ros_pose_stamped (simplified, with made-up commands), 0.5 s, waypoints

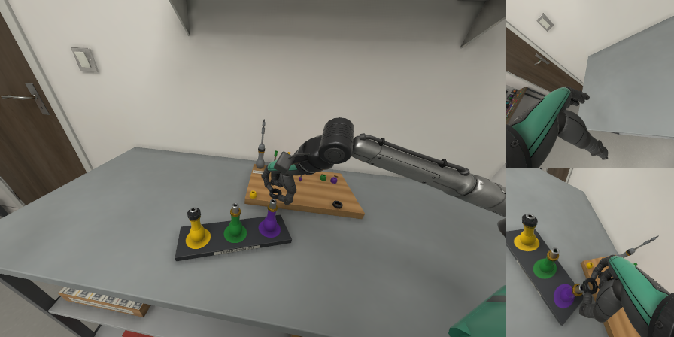R 457 -226 141, 1 0 -100, 97 24 1, 16, tips 17 25 107, 17 68 108, 6 45 62, -10 42 56, -22 42 51. L 507 329 287, 0 0 -100, -100 0 0, 96, tips 15 12 123, 21 -106 124, 4 -106 125, -13 -107 122, -28 -104 102. Base. Head -20 23. Camera 154 -32 435, 79 -32 -51, -35 -94 5
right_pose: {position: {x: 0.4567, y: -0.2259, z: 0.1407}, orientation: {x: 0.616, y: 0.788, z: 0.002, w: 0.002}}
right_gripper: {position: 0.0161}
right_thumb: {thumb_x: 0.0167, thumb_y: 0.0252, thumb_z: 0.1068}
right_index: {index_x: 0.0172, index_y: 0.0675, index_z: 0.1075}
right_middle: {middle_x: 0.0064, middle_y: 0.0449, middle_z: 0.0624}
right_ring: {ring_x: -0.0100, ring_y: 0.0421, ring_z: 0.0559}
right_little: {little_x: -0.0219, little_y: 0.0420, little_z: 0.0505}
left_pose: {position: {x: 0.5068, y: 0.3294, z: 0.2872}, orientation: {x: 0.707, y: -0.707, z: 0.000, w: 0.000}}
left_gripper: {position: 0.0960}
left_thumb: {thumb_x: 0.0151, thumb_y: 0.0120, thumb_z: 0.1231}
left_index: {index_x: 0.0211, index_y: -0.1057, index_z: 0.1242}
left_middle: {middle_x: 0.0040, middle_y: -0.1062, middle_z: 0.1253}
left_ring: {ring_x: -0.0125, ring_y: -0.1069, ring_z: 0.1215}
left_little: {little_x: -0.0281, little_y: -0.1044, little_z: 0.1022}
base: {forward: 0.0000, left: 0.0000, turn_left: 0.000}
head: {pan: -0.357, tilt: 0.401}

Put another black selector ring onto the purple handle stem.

right_pose: {position: {x: 0.4549, y: -0.2226, z: 0.1341}, orientation: {x: 0.616, y: 0.788, z: 0.003, w: 0.000}}
right_gripper: {position: 0.0011}
right_thumb: {thumb_x: 0.0168, thumb_y: 0.0302, thumb_z: 0.1053}
right_index: {index_x: 0.0182, index_y: 0.0608, index_z: 0.1052}
right_middle: {middle_x: 0.0064, middle_y: 0.0450, middle_z: 0.0623}
right_ring: {ring_x: -0.0104, ring_y: 0.0416, ring_z: 0.0567}
right_little: {little_x: -0.0215, little_y: 0.0420, little_z: 0.0503}
left_pose: {position: {x: 0.5068, y: 0.3292, z: 0.2874}, orientation: {x: 0.707, y: -0.707, z: 0.000, w: 0.000}}
base: {forward: -0.0001, left: 0.0000, turn_left: 0.000}
